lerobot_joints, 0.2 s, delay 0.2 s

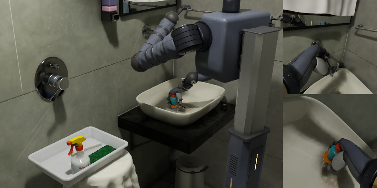R joints 31 32 -68 87 14 -46 50, 515 -122 773, 0 0 -100, 96 28 0, 47, tips 13 14 124, 21 74 125, 4 78 125, -12 73 121, -28 75 109. L joints 58 6 -53 103 20 -74 80, 573 -138 1213, 22 -64 -74, -97 -3 -26, 20, tips 15 -23 124, 16 -72 126, 6 -43 74, -10 -40 66, -22 -39 59. Torso joints 812. Base. Camera -911 1148 1622, 75 -54 -38, -58 -81 0
{"right_j1.pos": 30.9, "right_j2.pos": 32.4, "right_j3.pos": -67.9, "right_j4.pos": 86.5, "right_j5.pos": 14.0, "right_j6.pos": -45.9, "right_j7.pos": 49.7, "right_grip.pos": 49, "right_thumb_x.pos": 12.8, "right_thumb_y.pos": 14.4, "right_thumb_z.pos": 124.0, "right_index_x.pos": 20.8, "right_index_y.pos": 74.1, "right_index_z.pos": 125.1, "right_middle_x.pos": 4.4, "right_middle_y.pos": 77.8, "right_middle_z.pos": 124.9, "right_ring_x.pos": -12.3, "right_ring_y.pos": 72.8, "right_ring_z.pos": 121.3, "right_little_x.pos": -27.9, "right_little_y.pos": 75.1, "right_little_z.pos": 109.4, "left_j1.pos": 58.4, "left_j2.pos": 5.9, "left_j3.pos": -52.8, "left_j4.pos": 103.1, "left_j5.pos": 20.1, "left_j6.pos": -73.8, "left_j7.pos": 79.8, "left_grip.pos": 21, "left_thumb_x.pos": 14.9, "left_thumb_y.pos": -22.8, "left_thumb_z.pos": 124.4, "left_index_x.pos": 15.5, "left_index_y.pos": -71.8, "left_index_z.pos": 125.7, "left_middle_x.pos": 6.2, "left_middle_y.pos": -43.3, "left_middle_z.pos": 73.8, "left_ring_x.pos": -9.7, "left_ring_y.pos": -40.0, "left_ring_z.pos": 66.1, "left_little_x.pos": -21.5, "left_little_y.pos": -39.1, "left_little_z.pos": 59.5, "t1.pos": 811.7, "forward.pos": 0.0, "left.pos": 0.0, "turn_left.pos": 0.0}

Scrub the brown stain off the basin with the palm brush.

{"right_j1.pos": 33.2, "right_j2.pos": 29.4, "right_j3.pos": -68.2, "right_j4.pos": 82.2, "right_j5.pos": 15.4, "right_j6.pos": -45.3, "right_j7.pos": 48.4, "right_grip.pos": 33, "right_thumb_x.pos": 13.7, "right_thumb_y.pos": 41.7, "right_thumb_z.pos": 118.1, "right_index_x.pos": 20.5, "right_index_y.pos": 62.2, "right_index_z.pos": 122.2, "right_middle_x.pos": 4.1, "right_middle_y.pos": 70.8, "right_middle_z.pos": 123.7, "right_ring_x.pos": -12.0, "right_ring_y.pos": 69.3, "right_ring_z.pos": 120.6, "right_little_x.pos": -27.9, "right_little_y.pos": 75.0, "right_little_z.pos": 109.4, "left_j1.pos": 58.5, "left_j2.pos": 5.7, "left_j3.pos": -52.9, "left_j4.pos": 103.3, "left_j5.pos": 20.0, "left_j6.pos": -74.1, "left_j7.pos": 79.9, "left_grip.pos": 20, "left_thumb_x.pos": 15.0, "left_thumb_y.pos": -23.0, "left_thumb_z.pos": 124.4, "left_index_x.pos": 15.5, "left_index_y.pos": -71.4, "left_index_z.pos": 125.7, "left_middle_x.pos": 6.1, "left_middle_y.pos": -43.4, "left_middle_z.pos": 74.1, "left_ring_x.pos": -9.7, "left_ring_y.pos": -40.0, "left_ring_z.pos": 66.2, "left_little_x.pos": -21.0, "left_little_y.pos": -39.1, "left_little_z.pos": 59.4, "t1.pos": 811.0, "forward.pos": 0.0, "left.pos": 0.0, "turn_left.pos": 0.0}
